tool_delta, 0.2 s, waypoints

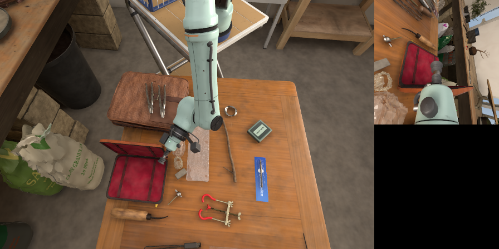R -89 607 151, -52 37 -77, -43 -89 -13, 40. Camera 757, 0 90 43, 100 0 0

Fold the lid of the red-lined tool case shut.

R505499517498484499500
